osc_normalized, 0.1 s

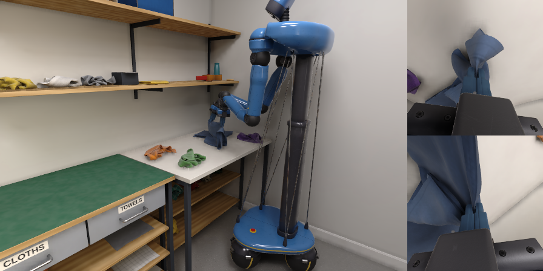R 577 -36 994, 33 25 -91, 39 84 37, 4. L 421 53 995, 16 -11 -98, 71 70 4, 4. Base. Camera -503 1609 1383, 56 -79 -25, -82 -58 1

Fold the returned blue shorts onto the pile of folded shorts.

[-0.001, 0.059, -0.062, -0.006, -0.010, 0.025, 0.88, -0.013, 0.036, -0.060, -0.027, 0.040, 0.047, 1.00, 0.000, 0.000, 0.000]
